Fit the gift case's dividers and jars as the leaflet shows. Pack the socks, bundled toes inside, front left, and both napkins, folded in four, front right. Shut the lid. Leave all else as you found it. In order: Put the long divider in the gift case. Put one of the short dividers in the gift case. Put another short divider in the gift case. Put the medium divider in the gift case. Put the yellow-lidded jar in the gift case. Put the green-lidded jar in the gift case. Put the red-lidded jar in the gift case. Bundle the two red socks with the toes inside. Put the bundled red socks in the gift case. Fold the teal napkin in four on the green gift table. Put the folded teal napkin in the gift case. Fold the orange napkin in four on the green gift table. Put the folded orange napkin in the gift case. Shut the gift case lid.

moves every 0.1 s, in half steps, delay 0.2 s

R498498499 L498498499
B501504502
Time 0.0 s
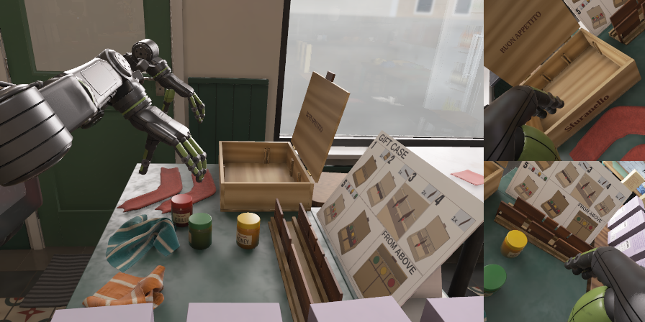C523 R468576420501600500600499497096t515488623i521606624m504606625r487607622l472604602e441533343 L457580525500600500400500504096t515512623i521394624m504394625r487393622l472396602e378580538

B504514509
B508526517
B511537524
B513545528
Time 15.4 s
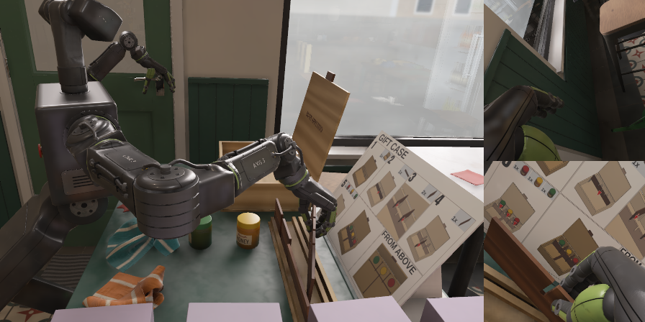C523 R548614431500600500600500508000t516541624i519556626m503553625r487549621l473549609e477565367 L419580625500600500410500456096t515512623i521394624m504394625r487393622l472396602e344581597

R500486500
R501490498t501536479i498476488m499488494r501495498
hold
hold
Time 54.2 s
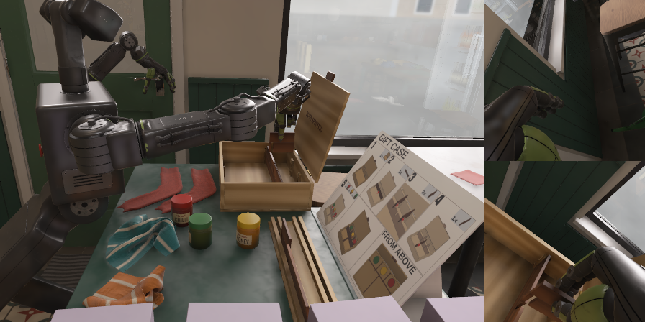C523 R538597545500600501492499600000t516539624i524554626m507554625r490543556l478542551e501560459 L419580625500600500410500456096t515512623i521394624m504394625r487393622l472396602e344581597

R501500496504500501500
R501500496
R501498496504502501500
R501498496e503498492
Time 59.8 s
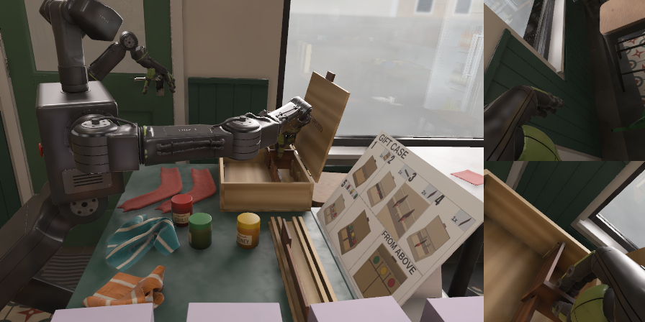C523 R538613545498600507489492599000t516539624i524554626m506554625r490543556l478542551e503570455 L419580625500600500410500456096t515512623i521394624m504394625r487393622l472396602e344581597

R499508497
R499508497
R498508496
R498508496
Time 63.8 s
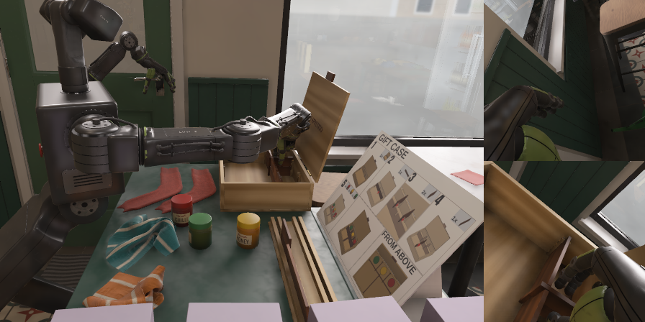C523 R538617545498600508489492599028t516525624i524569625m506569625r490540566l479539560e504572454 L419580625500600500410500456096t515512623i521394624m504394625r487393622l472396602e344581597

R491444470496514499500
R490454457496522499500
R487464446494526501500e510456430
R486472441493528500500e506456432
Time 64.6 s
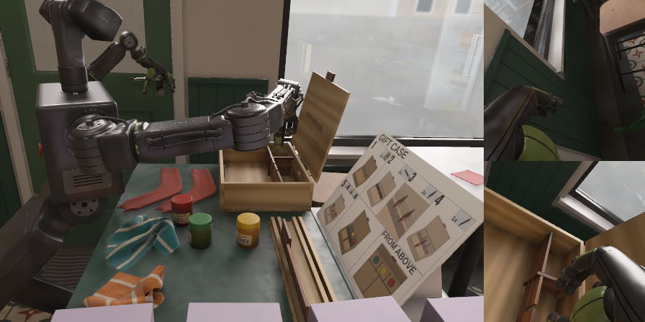C523 R535598528500600501518499598028t516525624i524569625m506569625r490540566l479539560e507557434 L419580625500600500410500456096t515512623i521394624m504394625r487393622l472396602e344581597

R496496426499528502500e488482427
R497498424499530502500
R497498424500530500500
R497498424500530500500
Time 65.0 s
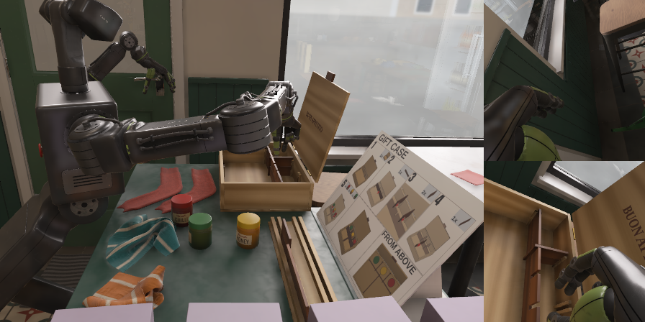C523 R534598512500600500540500592028t516525624i524569625m506569625r490540566l479539560e505552417 L419580625500600500410500456096t515512623i521394624m504394625r487393622l472396602e344581597

R497498424499528502500
R497498424499528502500
R497498424500530500500
R497498424500530500500
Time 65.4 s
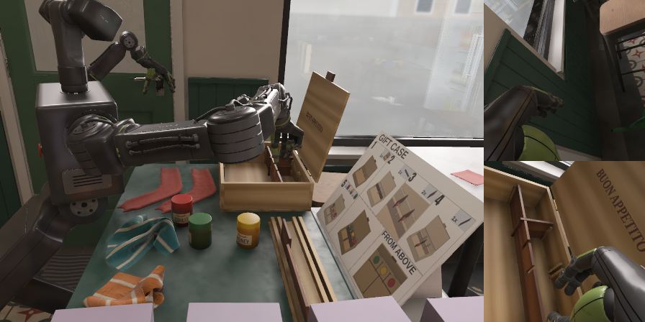C523 R533598495500600500560500580028t516525624i524569625m506569625r490540566l479539560e501551402 L419580625500600500410500456096t515512623i521394624m504394625r487393622l472396602e344581597

R497498424499530502500e472502448
R497498424499530502500e469502449
R497500424498528499500e467506448
R497500424498528499500e468514450
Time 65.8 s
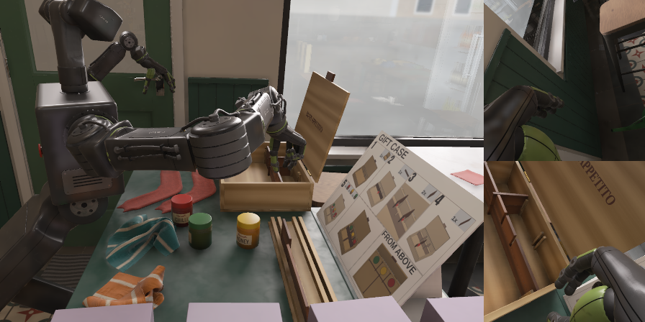C523 R533597478500600501577500564028t516525624i524569625m506569625r490540566l479539560e495552389 L419580625500600500410500456096t515512623i521394624m504394625r487393622l472396602e344581597

R499498425499530502500e469516456
R499498425499530502500
R497498424500530500500
R497500424500530500500
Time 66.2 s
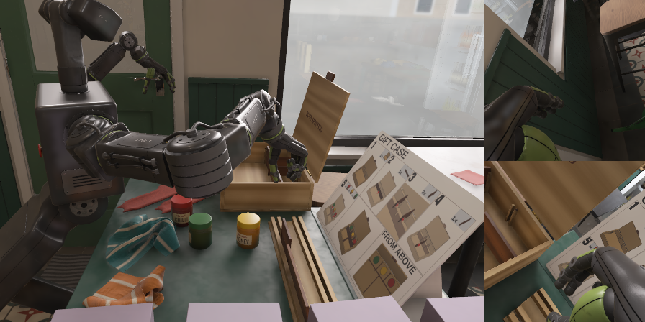C523 R533598464500600501588500548028t516525624i524569625m506569625r490540566l479539560e487555378 L419580625500600500410500456096t515512623i521394624m504394625r487393622l472396602e344581597

R499500425497528501500
R498504430497528501500
R499512435500526500500
R499528450500520500500
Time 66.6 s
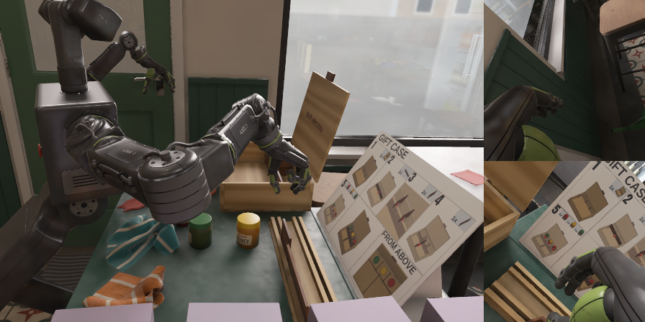C523 R532598445500600500597500524028t516525624i524569625m506569625r490540566l479539560e480560369 L419580625500600500410500456096t515512623i521394624m504394625r487393622l472396602e344581597

R500546464499514502500
R500544481499510502500
R501532491
R501518496500502500500
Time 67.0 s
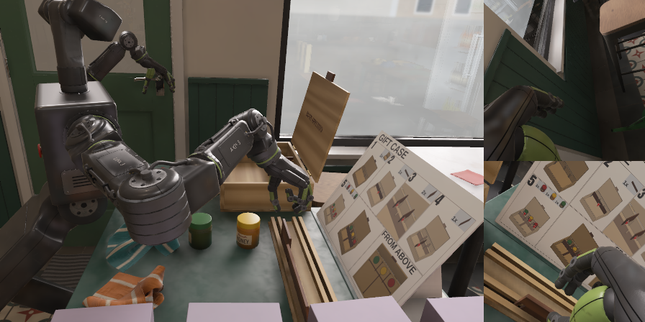C523 R532605435500600501600500510028t516525624i524569625m506569625r490540566l479539560e473565364 L419580625500600500410500456096t515512623i521394624m504394625r487393622l472396602e344581597

hold
hold
hold
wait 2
R503500502
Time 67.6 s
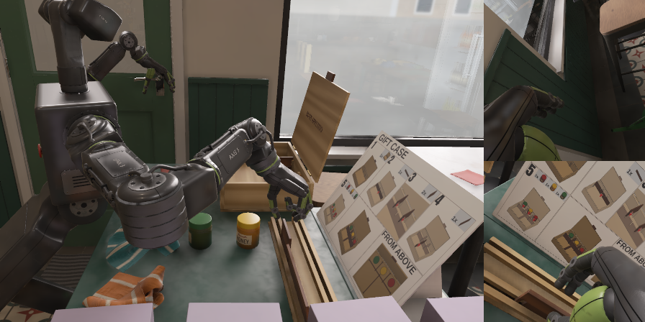C523 R532608435500600501600500508028t516525624i524569625m506569625r490540566l479539560e472566363 L419580625500600500410500456096t515512623i521394624m504394625r487393622l472396602e344581597

hold
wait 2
R501504498
R501508498
R500516500
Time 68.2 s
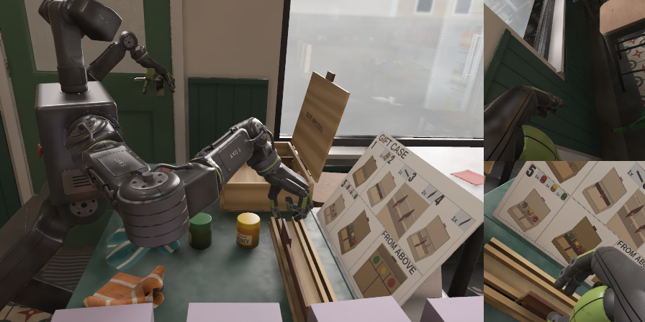C523 R532608435500600501600500508028t516525624i524569625m506569625r490540566l479539560e473566364 L419580625500600500410500456096t515512623i521394624m504394625r487393622l472396602e344581597

R498524499
R500528500
R500530500
R500530500
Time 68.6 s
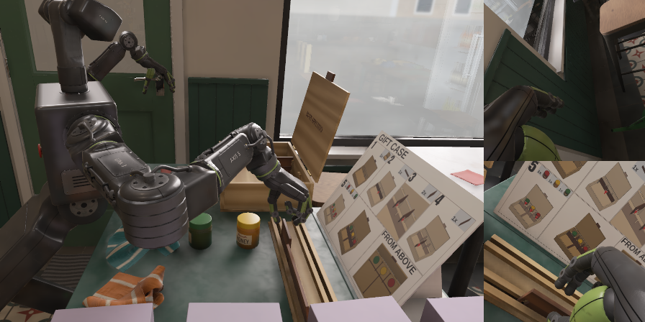C523 R532612435500600500600500508028t516525624i524569625m506569625r490540566l479539560e473567363 L419580625500600500410500456096t515512623i521394624m504394625r487393622l472396602e344581597

R501526498
R501518498
R500512500
hold
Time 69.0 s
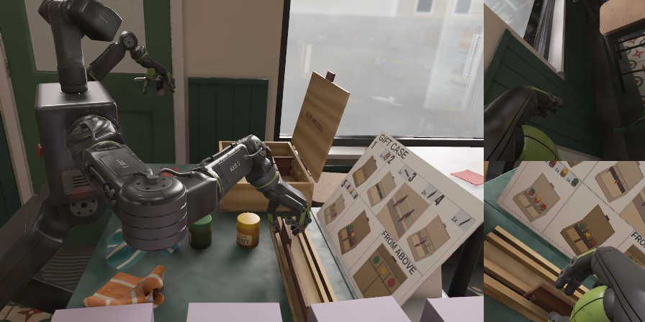C523 R532619435500600500600500508028t516525624i524569625m506569625r490540566l479539560e473568363 L419580625500600500410500456096t515512623i521394624m504394625r487393622l472396602e344581597

hold
hold
Rt499504500i500496500m500495500
hold
Rt500504500i500496500m500495500
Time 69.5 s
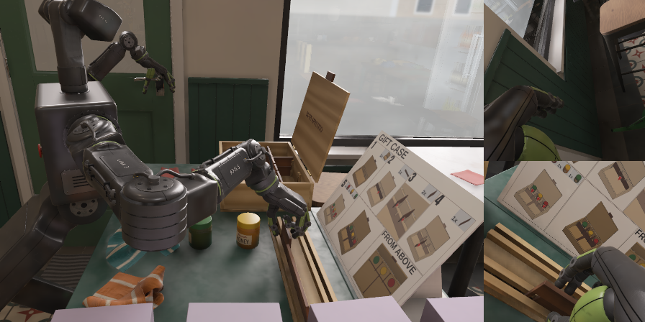C523 R532620435500600501600500508028t516525624i524569625m506569625r490540566l479539560e473568363 L419580625500600500410500456096t515512623i521394624m504394625r487393622l472396602e344581597

Rt500504500i500496500m500495500
Rt500504500i500496500m500495500
Rt500504500i500495500m500495500
Rt500504500i500495500m500495500
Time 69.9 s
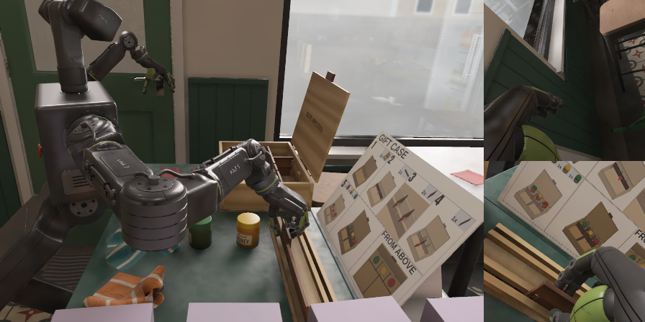C523 R532620435500600501600500508018t515530624i524564625m506562625r490540566l479539560e473568363 L419580625500600500410500456096t515512623i521394624m504394625r487393622l472396602e344581597

Rt500504500i500495500m500495500
Rt500504500i500495500m500495500
Rt500504500i500495500m500495500
Rt500499500i500495500m500500499
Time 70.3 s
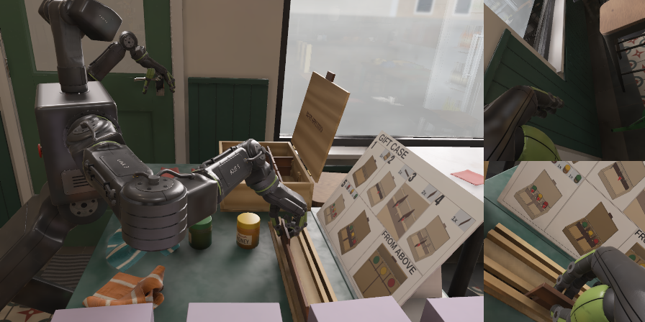C523 R532620435500600501600500508007t515535624i524557625m506556626r490540566l479539560e473568363 L419580625500600500410500456096t515512623i521394624m504394625r487393622l472396602e344581597

Rt501508497i499497498m500496497
Rt503524490i497491495m499489494r500500498l500500498
Rt505537481i496485492m499483491r500500497
Rt505538479i496483491m498482489r500500497l501500497
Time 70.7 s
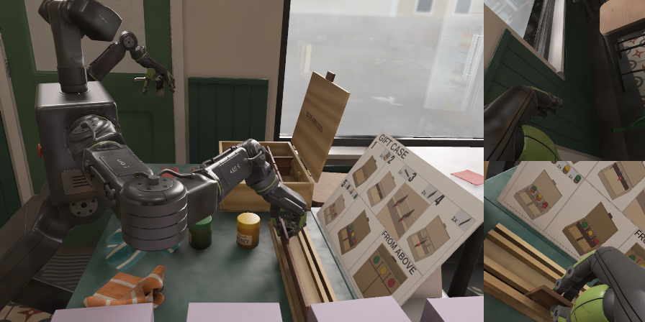C523 R532620435500600501600500508004t515535625i525553626m506554625r490540566l479539560e473568363 L419580625500600500410500456096t515512623i521394624m504394625r487393622l472396602e344581597

Ri495483492r500500497
Rt505536480r500500497l501500498
Ri499482491r500500497l500500498
Rr500500497l500500498
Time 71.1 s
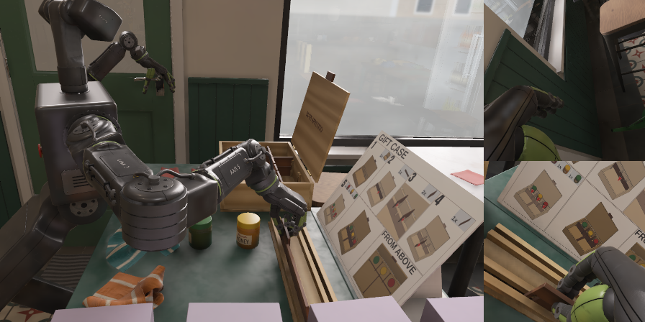C523 R532620435500600501600500508000t515539624i520553624m507553625r490540562l479539556e473568363 L419580625500600500410500456096t515512623i521394624m504394625r487393622l472396602e344581597

hold
Ri494485493r500501498l500501498
R498500499
hold
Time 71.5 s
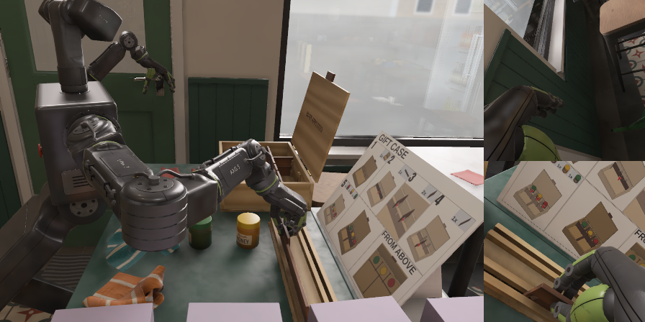C523 R532620435500600501600500508000t517538624i526552624m507553625r490540559l479539554e473568363 L419580625500600500410500456096t515512623i521394624m504394625r487393622l472396602e344581597

Ri500482491r500501499l500501498
hold
hold
R499488502t503537480i496485493r499501499
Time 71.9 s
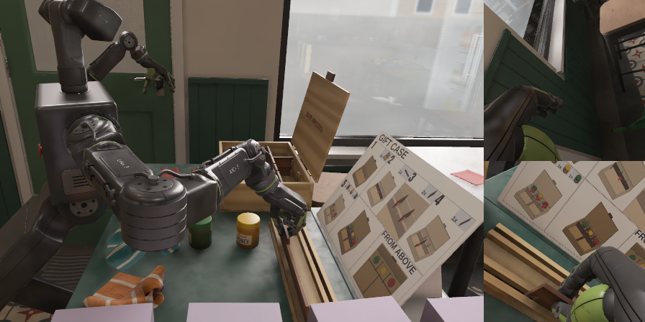C523 R532620435500600501600500508000t515538624i520553625m507553625r490541557l479541552e473568363 L419580625500600500410500456096t515512623i521394624m504394625r487393622l472396602e344581597

R499476502
R500458500
R500442500500498500500t502537479i492488494r500501499
R501430503500492500500
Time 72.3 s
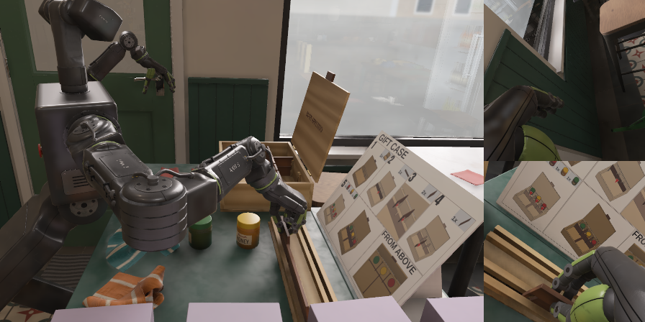C523 R532619435500600501600500508000t517538624i528552624m507553625r490542556l478541551e473568363 L419580625500600500410500456096t515512623i521394624m504394625r487393622l472396602e344581597

R500426507500488500500
R501428513500484500500t505536480i494485492m497481489
R501436517500480500500e508478510
R501456527500478500500i497481491
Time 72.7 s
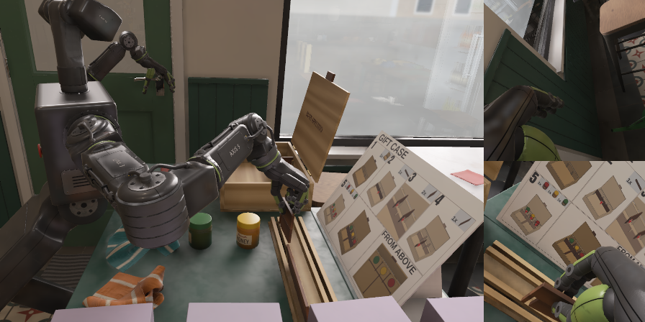C523 R532604436500600501599500513000t515539623i525553625m507554625r490543556l478541551e473566364 L419580625500600500410500456096t515512623i521394624m504394625r487393622l472396602e344581597

R504474538500476500500t503534481i501478489m499484490
R505490544500474500500
R506496549501474498500t500535481i497480491
R506498549503474499500
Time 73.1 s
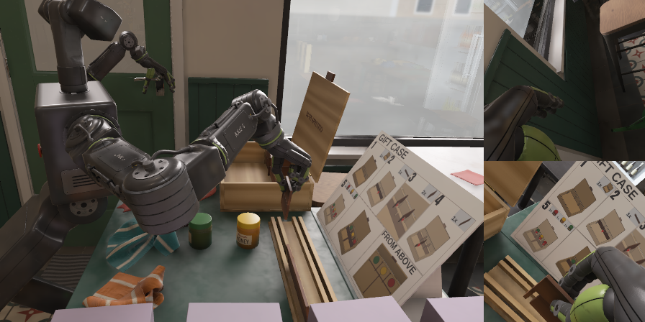C523 R532594442500600500596500529000t518539623i523555625m506552625r490543556l478541551e476561366 L419580625500600500410500456096t515512623i521394624m504394625r487393622l472396602e344581597

R506498549503474499500
R504498548501474498500
R503500550501474498500t500534481i498479489
R505500551503474499500
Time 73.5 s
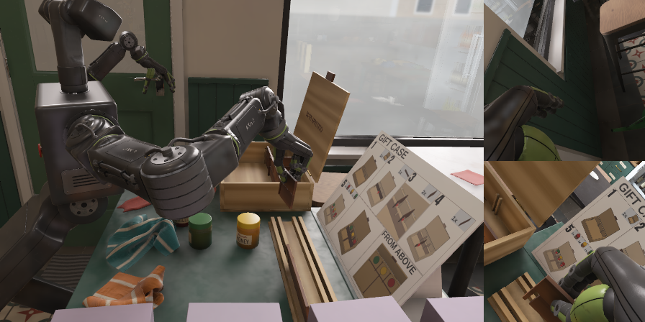C523 R533593453500600501588499548000t517540623i521555626m505552625r490543556l478541551e481558371 L419580625500600500410500456096t515512623i521394624m504394625r487393622l472396602e344581597

R506500549503474499500
R504498548501474498500t499534481i496482491e523482531
R503498550501472498500
R504498548503474499500
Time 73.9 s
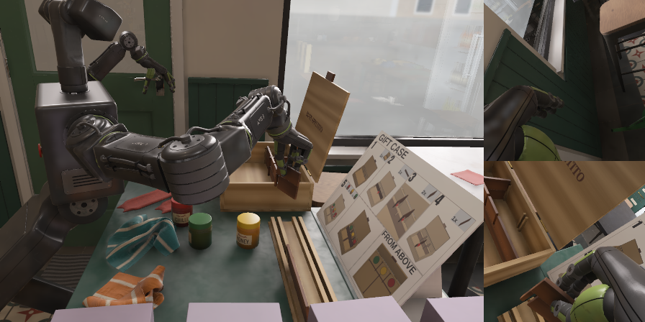C523 R534593464501600502576498565000t517539623i524554625m505553625r490543556l478541551e487556377 L419580625500600500410500456096t515512623i521394624m504394625r487393622l472396602e344581597

R504498548503474499500
R504498548503474499500
R504498548501474498500
R504498548501474498500
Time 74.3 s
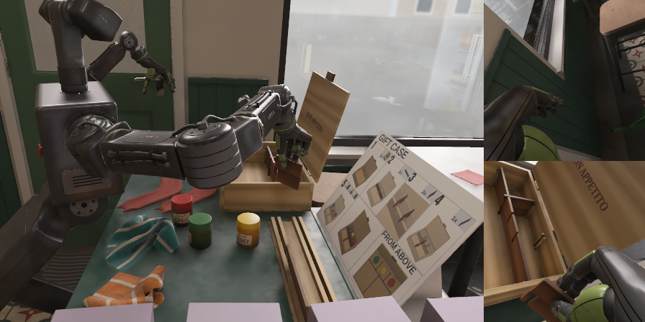C523 R535593476501600503561497579000t517539623i523554625m505553625r490543556l478541551e492553384 L419580625500600500410500456096t515512623i521394624m504394625r487393622l472396602e344581597

R504498548503474499500t498534481
R504500548503474499500
R504498548501474498500e521498545
R504498548501474498500e520496549
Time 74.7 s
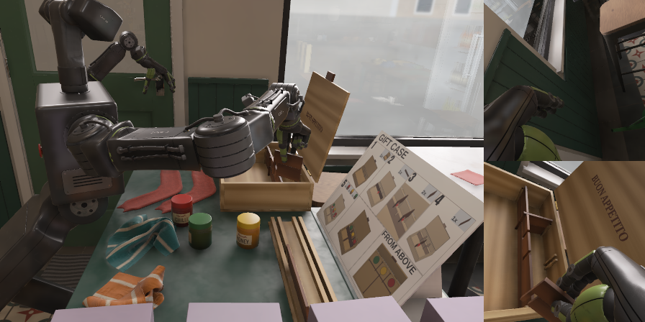C523 R536593487501600504544497590000t517539623i523554625m505553625r490543556l478541551e497553393 L419580625500600500410500456096t515512623i521394624m504394625r487393622l472396602e344581597

R504498548503474499500
R503498547503474499500
R503500547501474498500
R507502548501474498500
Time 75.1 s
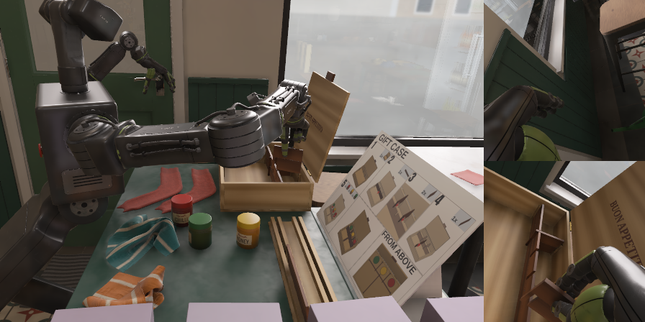C523 R537593498500600505525495597000t516539623i523554625m505553625r490543556l478541551e502553404 L419580625500600500410500456096t515512623i521394624m504394625r487393622l472396602e344581597

R508508546503474499500
R509514542503476499500t498534482
R510518535503478499500
R509514527503484499500
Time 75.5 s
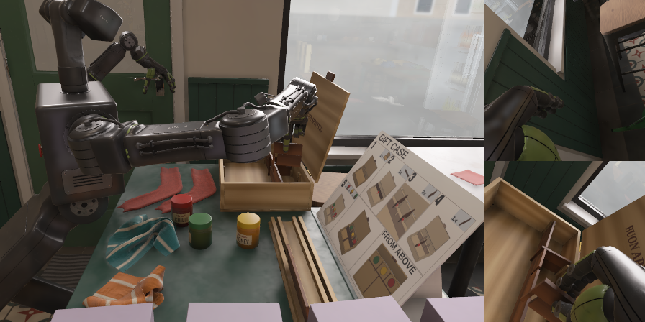C523 R538594510500600506504494600000t516539623i523554625m505553625r490543556l478541551e505556416 L419580625500600500410500456096t515512623i521394624m504394625r487393622l472396602e344581597

R505510515503490499500
R501502506
hold
hold
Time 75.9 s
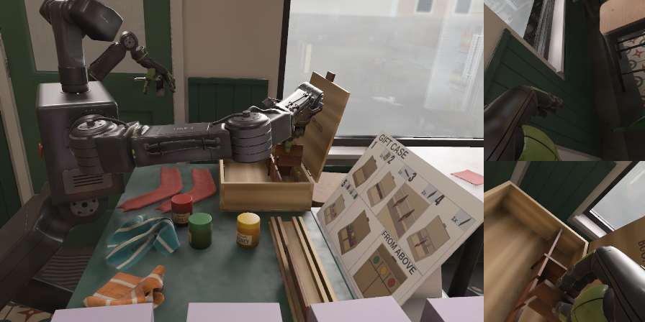C523 R540598516499600507492493599000t515539624i523554625m505553625r490543556l478541551e507560425 L419580625500600500410500456096t515512623i521394624m504394625r487393622l472396602e344581597

Rt498534481i496483492
hold
Ri495485493
Ri494489495m499480488
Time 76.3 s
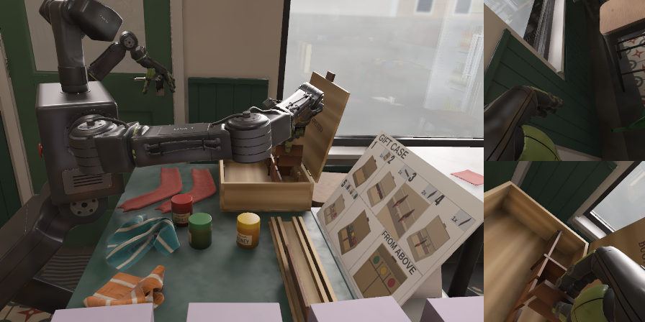C523 R540597517499600507491493599000t515539624i525553625m505553625r490543556l478541551e507560425 L419580625500600500410500456096t515512623i521394624m504394625r487393622l472396602e344581597

R499498494
Rt504533483i497485493m499479488
hold
Rt507533483i497487494m497478487
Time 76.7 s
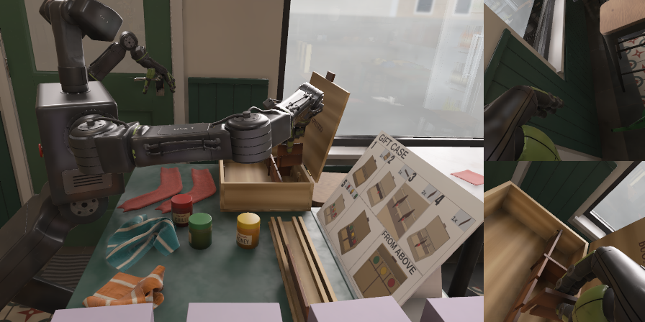C523 R540598516499600507491493599000t510540623i523552624m507556626r490543556l478541551e507560425 L419580625500600500410500456096t515512623i521394624m504394625r487393622l472396602e344581597

hold
hold
R499498497500502500500
R499498497502506501500t508533482m497477486
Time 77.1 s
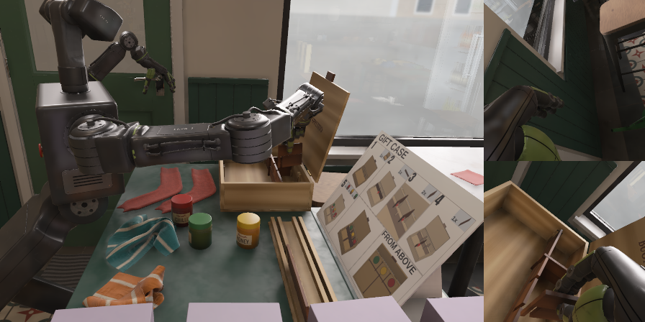C523 R540598516499600507491493599000t509540623i523551624m507556626r490543556l478541551e507560425 L419580625500600500410500456096t515512623i521394624m504394625r487393622l472396602e344581597

R498496496504510501500
R498496496504512501500e496490481
R497498498504512501500t509533482
R497498498506514502500
